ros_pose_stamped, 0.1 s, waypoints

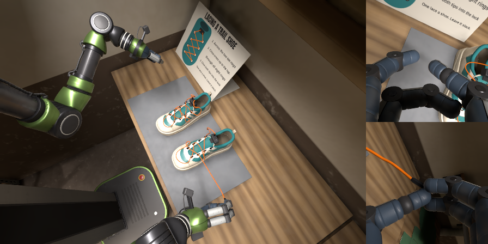R 475 -213 247, 96 -15 -23, 19 -23 95, 0, tips 0 -4 129, 12 6 132, -12 3 130. L 517 396 241, 62 -3 -78, 26 -93 24, 0, tips 0 11 146, 12 -18 146, -12 22 98. Base. Camera 361 -136 800, 19 37 -91, 89 -45 0
right_pose: {position: {x: 0.4747, y: -0.2134, z: 0.2471}, orientation: {x: 0.644, y: 0.446, z: 0.448, w: 0.430}}
right_gripper: {position: 0.0000}
right_thumb: {thumb_x: 0.0000, thumb_y: -0.0045, thumb_z: 0.1292}
right_index: {index_x: 0.0115, index_y: 0.0055, index_z: 0.1316}
right_middle: {middle_x: -0.0115, middle_y: 0.0026, middle_z: 0.1304}
left_pose: {position: {x: 0.5174, y: 0.3964, z: 0.2410}, orientation: {x: 0.930, y: 0.166, z: 0.321, w: 0.072}}
left_gripper: {position: 0.0000}
left_thumb: {thumb_x: 0.0000, thumb_y: 0.0105, thumb_z: 0.1457}
left_index: {index_x: 0.0115, index_y: -0.0175, index_z: 0.1464}
left_middle: {middle_x: -0.0115, middle_y: 0.0217, middle_z: 0.0978}
base: {forward: 0.0000, left: 0.0000, turn_left: 0.000}

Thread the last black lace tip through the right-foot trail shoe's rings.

right_pose: {position: {x: 0.4728, y: -0.2243, z: 0.2545}, orientation: {x: 0.637, y: 0.446, z: 0.450, w: 0.440}}
right_gripper: {position: 0.0003}
right_thumb: {thumb_x: 0.0000, thumb_y: -0.0011, thumb_z: 0.1275}
right_index: {index_x: 0.0115, index_y: 0.0005, index_z: 0.1287}
right_middle: {middle_x: -0.0115, middle_y: -0.0005, middle_z: 0.1284}
left_pose: {position: {x: 0.5169, y: 0.3964, z: 0.2403}, orientation: {x: 0.932, y: 0.158, z: 0.320, w: 0.070}}
left_thumb: {thumb_x: 0.0000, thumb_y: 0.0104, thumb_z: 0.1460}
left_index: {index_x: 0.0115, index_y: -0.0175, index_z: 0.1468}
left_middle: {middle_x: -0.0115, middle_y: 0.0213, middle_z: 0.0981}
base: {forward: 0.0000, left: -0.0007, turn_left: 0.000}
